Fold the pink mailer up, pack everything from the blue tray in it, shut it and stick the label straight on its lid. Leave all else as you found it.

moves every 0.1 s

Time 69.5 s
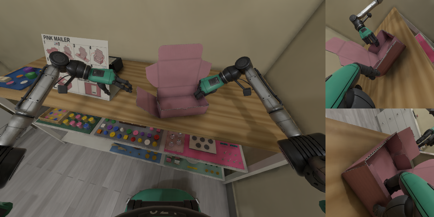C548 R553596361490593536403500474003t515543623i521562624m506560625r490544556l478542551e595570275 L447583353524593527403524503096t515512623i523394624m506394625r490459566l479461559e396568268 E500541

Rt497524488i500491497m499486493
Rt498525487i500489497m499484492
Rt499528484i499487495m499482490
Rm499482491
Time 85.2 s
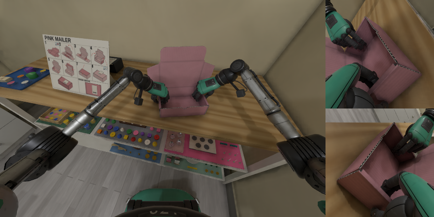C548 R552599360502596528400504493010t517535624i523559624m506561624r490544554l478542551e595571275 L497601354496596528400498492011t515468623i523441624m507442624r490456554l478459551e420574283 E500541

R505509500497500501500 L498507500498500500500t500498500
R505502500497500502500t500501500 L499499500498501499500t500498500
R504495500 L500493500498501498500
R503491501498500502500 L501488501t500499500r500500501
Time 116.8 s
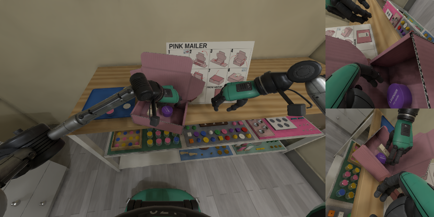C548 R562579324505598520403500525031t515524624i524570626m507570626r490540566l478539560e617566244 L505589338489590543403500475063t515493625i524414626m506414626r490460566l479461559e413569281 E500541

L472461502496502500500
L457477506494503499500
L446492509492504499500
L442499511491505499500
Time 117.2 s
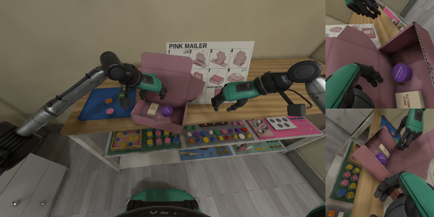C548 R562579324505598520403500525031t515524624i524570626m507570626r490540566l478539560e617566244 L486580340492594534402499480063t515493625i524414626m506414626r490460566l479461559e402563278 E500541

L442500511492504499500
L442500511492504499500
L442500512491504500500i500499500m500499500e481486486
L443500515491505500500
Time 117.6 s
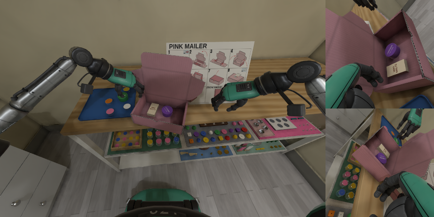C548 R562580325505598521403500525031t515524624i524570626m507570626r490540566l478539560e617566244 L461581345495597523401498487064t515493625i524414626m506414626r490460566l479461559e392558271 E500541

L447499520490505499500t500503500i500497500m500497500
L462499530489506499500
L477497540488506499500
L487507540489506499500t500502500i500498500m500498500
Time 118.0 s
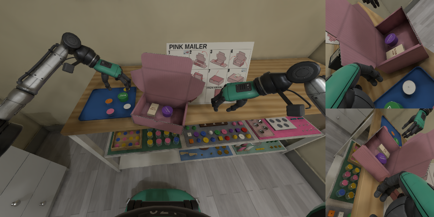C548 R562580325505598521403500525031t515524624i524570626m507570626r490540566l478539560e617566244 L446580359500600507400500496069t515495625i524412626m506411626r490460566l479461559e398554279 E500541

L493524532491505500500
L496528520494503501500
L499515509
L500504502
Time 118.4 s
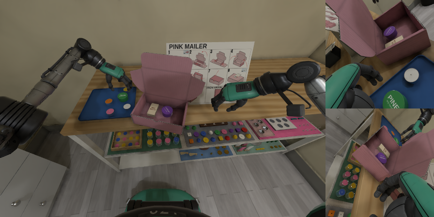C548 R562580325505598520403500525031t515524624i524570626m507570626r490540566l478539560e617566244 L444589366500600499400500500071t515496625i524410626m506410626r490460566l479461559e409551288 E500541

hold
hold
L500512500
L499524500
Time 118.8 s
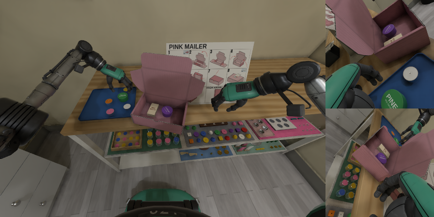C548 R562580325505598521403500525031t515524624i524570626m507570626r490540566l478539560e617566244 L444592366500600500400500500071t515496625i524410626m506410626r490460566l479461559e409552288 E500541

L499526499
L500521500
L500515500
L500510500
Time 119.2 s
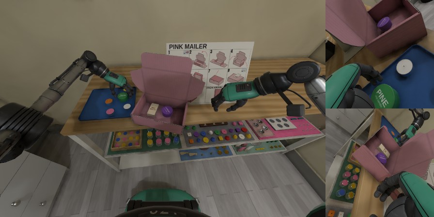C548 R562580325505598520403500525031t515524624i524570626m507570626r490540566l478539560e617566244 L444601366500600500400500500071t515496625i524410626m506410626r490460566l479461559e410555287 E500541

hold
hold
Lt500498500i500502500m500503500
Lt500496500i500504500m500505500
Lt500496500
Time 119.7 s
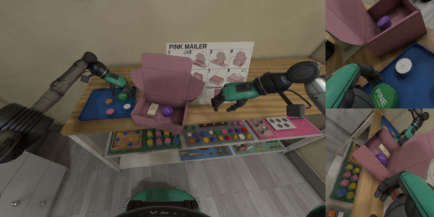C548 R562580325505598520403500525031t515524624i524570626m507570626r490540566l478539560e617566244 L444601366500600500400500500068t515495625i524412626m506412626r490460566l479461559e410556287 E500541

Lt500496500i500504500m500505500
Lt500496500i500504500m500505500
Lt500496500i500504500m500505500
Lt500496500i500505500m500505500
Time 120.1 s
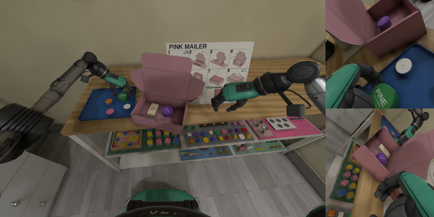C548 R562580325505598520403500525031t515524624i524570626m507570626r490540566l478539560e617566244 L444601366500600500400500500057t515490625i524417626m506419626r490460566l479461559e410556287 E500541

Lt500496500i500505500m500506500
Lt500496500i500505500m500506500
Lt500501500i500505500m500501500
Li500506500
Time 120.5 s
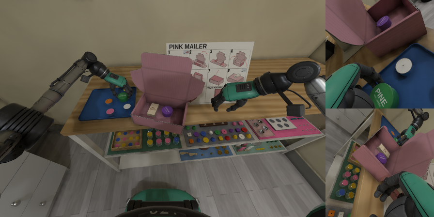C548 R562580325505598520403500525031t515524624i524570626m507570626r490540566l478539560e617566244 L444601366500600500400500500051t515489625i524422626m506423626r490460566l479461559e410556287 E500541

Lt500495500i499502500m500503499
Lt501487499i499503499m500507498r500500498l500499498
Lt501480498i499506499m500509498r500500497l501500497
Li499507499m500509498l501500497
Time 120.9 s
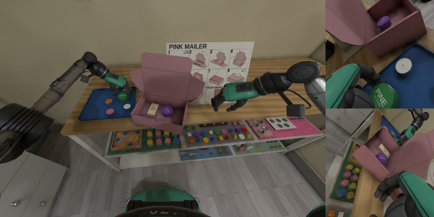C548 R562580325505598520403500525031t515524624i524570626m507570626r490540566l478539560e617566244 L444601366500600500400500500049t515488625i524423625m506424625r490460564l479461558e410556287 E500541

Lt501481497i499509498m500510497r500500497l501499497
Lr500500497l501499497
hold
Li499509499m500510498r500500497l500500498
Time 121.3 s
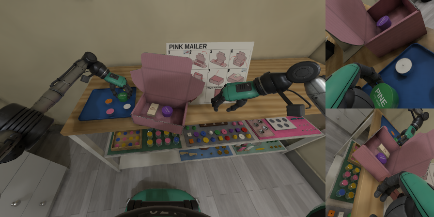C548 R562580325505598520403500525031t515524624i524570626m507570626r490540566l478539560e617566244 L444601366500600500400500500049t515487624i524424625m506424625r490460561l479460554e410556287 E500541

L500496499
L501475499
L501454496500501500500r500499498l500499498
L505452481500505500500e483489494
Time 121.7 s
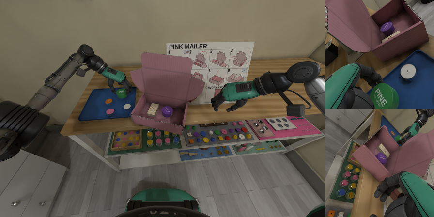C548 R562580325505598520403500525031t515524624i524570626m507570626r490540566l478539560e617566244 L444591365500600500400500500049t515487624i524423625m506424625r490460559l479460553e409553287 E500541

L509463465500508500500e476497486
L517475456500510500500r500499499l500499499e478504482
L525483455499510500500e484506484
L538492463499508500500
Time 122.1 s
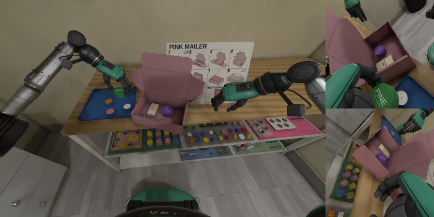C548 R562580325505598521403500525031t515524624i524570626m507570626r490540566l478539560e617566244 L451579348499600501401499514049t515487624i524423625m506424625r490458557l478459551e400553281 E500541

L549498472499506499500r499499499
L554500477499504499500
L554500477499504499500
L554500477499504499500
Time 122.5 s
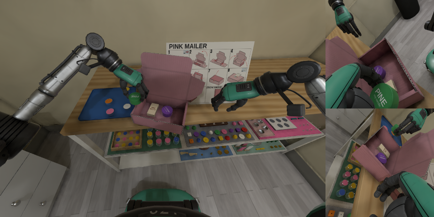C548 R562580325505598520403500525031t515524624i524570626m507570626r490540566l478539560e617566244 L473578337500600500402500521049t515487624i524423625m506424625r490458556l478458551e404557282 E500541

L553501478500504500500
L550508479500503500500
L543518482500503499500e517509505
L526536489
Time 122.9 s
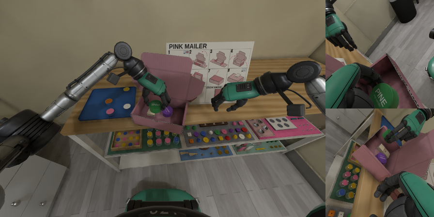C548 R562580325505598520403500525031t515524624i524570626m507570626r490540566l478539560e617566244 L495582328499600500404499526049t515487624i524423625m506424625r490458556l478458551e413561287 E500541

L509547496
L500541500
L498525501
L499514500
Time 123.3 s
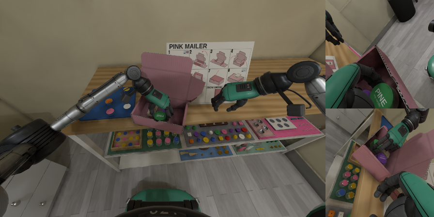C548 R562580325505598520403500525031t515524624i524570626m507570626r490540566l478539560e617566244 L497599327500600500404500527049t515487624i524423625m506424625r490458556l478458551e414567283 E500541

L500508499t500486498i500507499m500508498
L500503500t500495500i500502500m500503500
Lt500501500i500499500m500499500
Lt500501500i499498500
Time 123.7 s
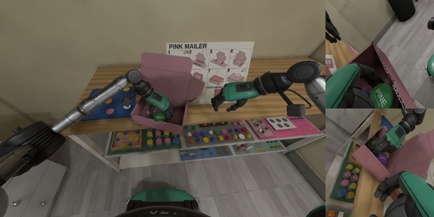C548 R562580325505598520403500525031t515524624i524570626m507570626r490540566l478539560e617566244 L497601327500600500404500527051t515489624i524423625m506423626r490458556l478458551e414568282 E500541

Lt500501500i500498500m500498500
Lt500502500i500498500m500498500
Lt500505500i500494500m500492500r500501501l500501501
Lt500505500i500493500m500492500r501503503
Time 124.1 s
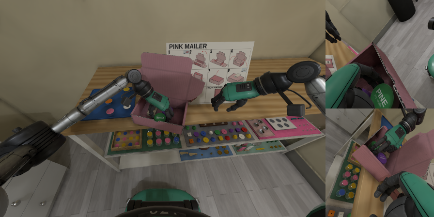C548 R562580325505598520403500525031t515524624i524570626m507570626r490540566l478539560e617566244 L497601327500600500404500527057t515491624i524419625m506420626r490458556l478459551e414568283 E500541

Lt500502500r500501506l500501504
Lr500501505l501501503
Lt500499500l501501506
Lt500499500r500500502l500500503
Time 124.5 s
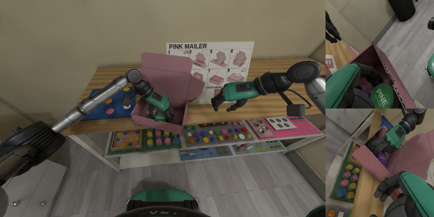C548 R562580325505598520403500525031t515524624i524570626m507570626r490540566l478539560e617566244 L497601327500600500404500527065t515493624i524414625m506414626r490460562l479460555e414568283 E500541

Lr500500502l500500503
Lr500500502l500500502
Lr500500502l501501502
L500496500r500500502
L500475499
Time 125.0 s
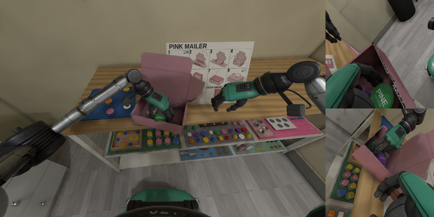C548 R562580325505598520403500525031t515524624i524570626m507570626r490540566l478539560e617566244 L497600327500600500404500527064t515493624i524414625m506414626r490460565l479461559e414568283 E500541

L497454500500499500500
L485453506500492501500
L471464512500485500500
L458480517500478500500
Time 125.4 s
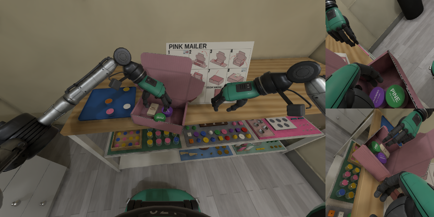C548 R562580325505598520403500525031t515524624i524570626m507570626r490540566l478539560e616566244 L491582330500600501401500515064t515493624i524414625m506414626r490460566l479461559e409562284 E500541

L450494520499474500500e465492479
L448500521499473500500
L449500521500473500500
L449499521501473500500
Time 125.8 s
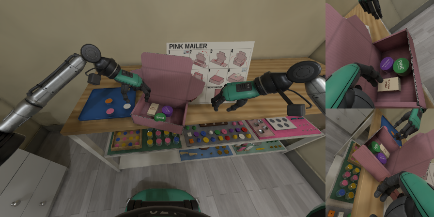C548 R562580324505598520403500525031t515524624i524570626m507570626r490540566l478539560e617566244 L469581339500600500403500475064t515493624i524414625m506414626r490460566l479461559e395558274 E500541

L449499521501473500500t500499500m500501500
L451500520500473500500
L454500519500473500500t500498500i500502500m500502500
L459500518500473500500t500495500i500503500m500503499
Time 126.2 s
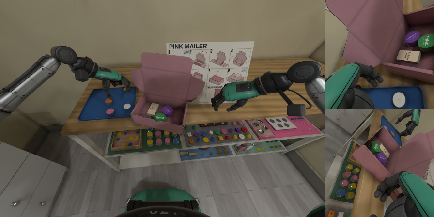C548 R562580325505598520403500525031t515524624i524570626m507570626r490540566l478539560e617566244 L447581348501600500421500438063t515492624i524414625m506415626r490460566l479461559e387555265 E500541

L462500516500473501500t500498500i500502500
L464501516500473501500t500496500i500502500m500502500
L465504515500474500500t500492500i499505500m500505500r500499498l500499498
L472519512500478500500t500498500i500501500m500501500r500499500l500500501e495498491
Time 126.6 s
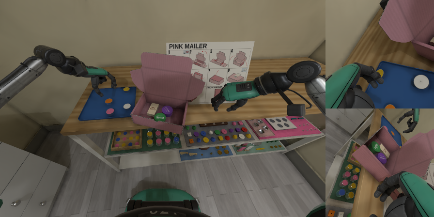C548 R562580325505598520403500525031t515524624i524570626m507570626r490540566l478539560e617566244 L431582355501600499452500412054t515487624i524418625m506418625r490460565l479461559e383553261 E500541

L480531509501484501500t500502500m500499500r500500501l500500501e497502492
L490524504501492501500
L497509501
hold
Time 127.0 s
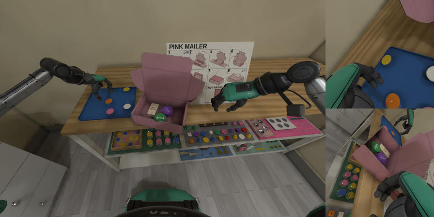C548 R562580325505598520403500525031t515524624i524570626m507570626r490540566l478539560e617566244 L426591357500600500466500406056t515488624i524418625m506417625r490460566l479461560e382554258 E500541

hold
L501511500
L500523500
L500526500
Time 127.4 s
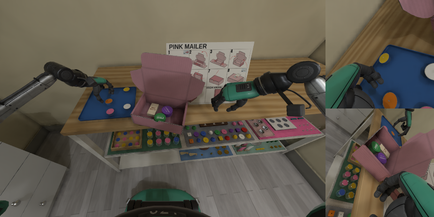C548 R562580325505598520403500525031t515524624i524570626m507570626r490540566l478539560e617566244 L426596357500600500466500406056t515489624i524418625m506417625r490460566l479461560e383555258 E500541

L500521500
L500517500
L500513500
L500507499
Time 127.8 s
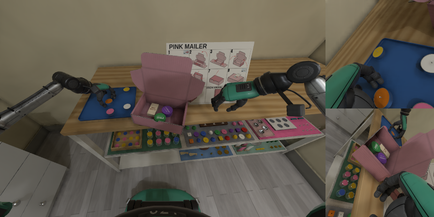C548 R562580325505598520403500525031t515524624i524570626m507570626r490540566l478539560e617566244 L426604357500600500466500406057t515489624i524418625m506417625r490460566l479461560e383557257 E500541

L500502499
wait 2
L500500500t500499500m500501500
L500499500t500495500i500502500m500502500r500500499l500500499
L500498500t501489499i499505499m500505499r500500497l500500497
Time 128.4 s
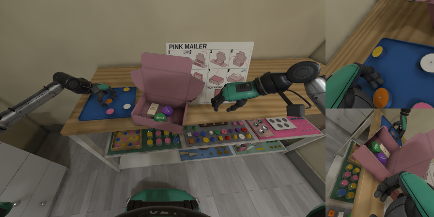C548 R562580325505598520403500525031t515524624i524570626m507570626r490540566l478539560e617566244 L426604357499600500466500406055t515488624i524418625m506418625r490460566l479461560e383557258 E500541

Lt501483498i499509499m500508499l501500497
Lt501483497i499510499m500509498r500500497
Lt501486498i500509500m500509499r500500497l501499497
Lt499506502i501498501m500498501r500500503l500500503
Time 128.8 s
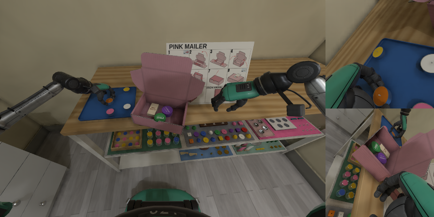C548 R562580325505598520403500525031t515524624i524570626m507570626r490540566l478539560e617566244 L426603357500600500466500406032t516473623i523426625m506426624r490460562l479461556e383557257 E500541

Lt500500501i500501501m500500501r500500503l500500502
Lt500493498i500504499m500503499r500499500l500500501
Lt501484496i499509498m500509498r500500497l501500497
Li499509498m500509498r500500497
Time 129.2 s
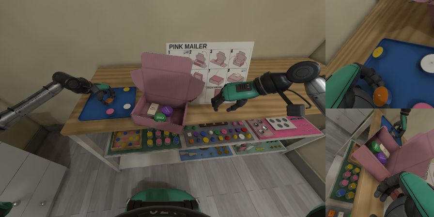C548 R562580325505598520403500525031t515524624i524570626m507570626r490540566l478539560e617566244 L426603357500600500466500406031t515473623i524427625m506426624r490459563l479461557e383557257 E500541

Lr500500497l501500498
Lr500500497l500500498
Lt501486497l500500498
L500496500r500499497l500500498
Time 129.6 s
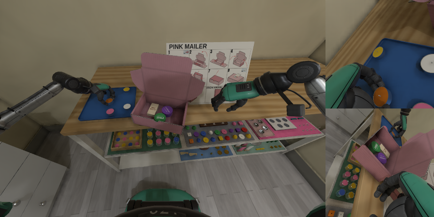C548 R562580325505598520403500525031t515524624i524570626m507570626r490540566l478539560e617566244 L426603357500600500466500406031t515474624i523428625m506428625r490460560l479461554e383557257 E500541

L500475499
L503453498t501486496r500499498l500499498
L516451492500499500500
L531461485499498500500r499499498
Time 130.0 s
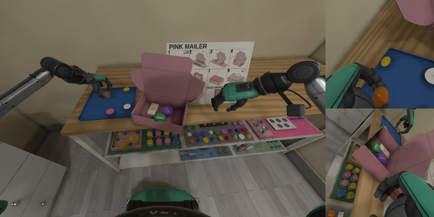C548 R562580325505598520403500525031t515524624i524570626m507570626r490540566l478539560e617566244 L429588356500600501466500406031t516473624i523428625m506428625r490459557l479460552e382554259 E500541

L543473481499498500500
L550482479500498500500l500499499
L554490480500498500500e512505517
L556494482500498499500
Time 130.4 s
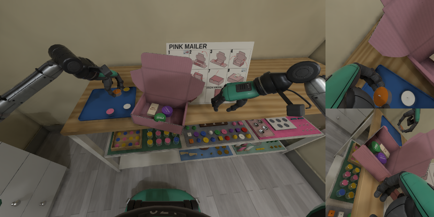C548 R562580325505598520403500525031t515524624i524570626m507570626r490540566l478539560e617566244 L449579347499600500470500405031t516473624i523428625m506428625r490458556l478459551e386555264 E500541

L557497484
L557499486499499500500
L557500487
L558500487500499500500
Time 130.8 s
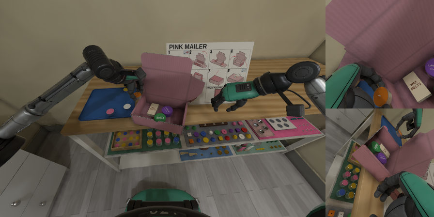C548 R562580325505598520403500525031t515524624i524570626m507570626r490540566l478539560e617566244 L474579341500600500471500404031t516473624i523428625m506428625r490458556l478459551e398560276 E500541

L558500486
L557499486
L557500486500499500500e544502524
L556502486e545500521
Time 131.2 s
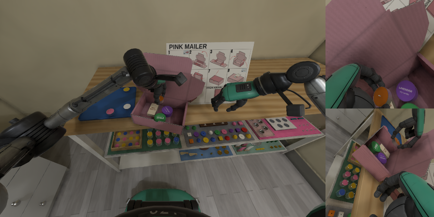C548 R562580325505598520403500525031t515524624i524570626m507570626r490540566l478539560e617566244 L499579335500600500473500404031t516473624i523428625m506428625r490458556l478459551e417563288 E500541

L551511488e541504513
L542524490500500499500e532509504
L524541494e514516495
L507550498e499519488
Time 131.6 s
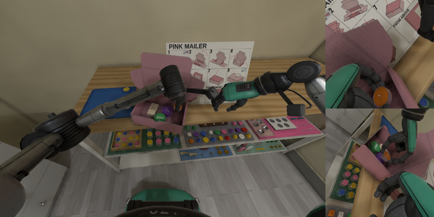C548 R562580325505598520403500525031t515524624i524570626m507570626r490540566l478539560e616566244 L517589331500600500473500404031t516473624i523428625m506428625r490458556l478459551e430566290 E500541

L499542500e494515489
L498526500
L499515500
L500508500t500489498i500505500m500505499r500499500
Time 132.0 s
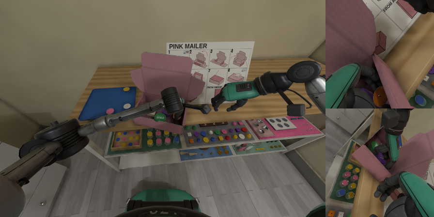C548 R562580325505598520403500525031t515524624i524570626m507570626r490540566l478539560e617566244 L517602331500600500473500404031t516473624i523428625m506428625r490458556l478459551e429571287 E500541

L500503500t500496500i500502500m500502500
L499501500t500501500i500499500m500499500r500501500
Lt500501500r500501500
Lt500502500i500498500m500498500
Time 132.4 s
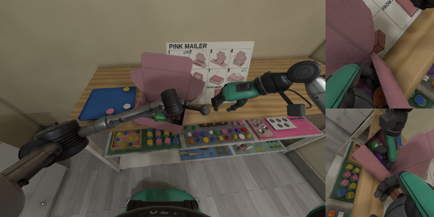C548 R562580325505598520403500525031t515524624i524570626m507570626r490540566l478539560e617566244 L517603331500600500473500404034t515475624i524427625m506426625r490458556l478459551e428571286 E500541

Lt500502500i500498500m500498500
Lt500507500i500494500m500494500r500500501l500501501
Lt500508500i500495500m500495500r500502503l501502503
Li500498500m500498500r500501506l501502505
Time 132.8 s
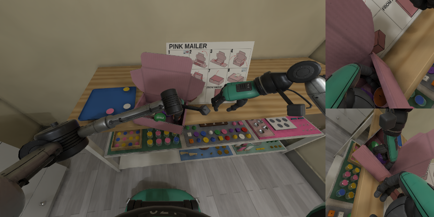C548 R562580325505598520403500525031t515524624i524570626m507570626r490540566l478539560e617566244 L517603331500600500473500404044t515481624i524422625m506421625r490459557l478460552e428571286 E500541

Lt500504500r500501504
Lr500500503
Lr500500502l500500502
Li500499500r500500502
Lr500500502l500500502
Lr500500502
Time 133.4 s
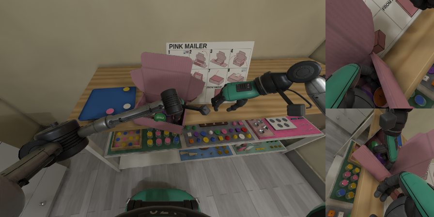C548 R562580325505598520403500525031t515524624i524570626m507570626r490540566l478539560e617566244 L517603331500600500473500404048t515485624i524421625m506422625r490460564l478461558e428571286 E500541

L500496500r500500502l501500502
L500475500r500500502
L498454500
L489449502500503501500
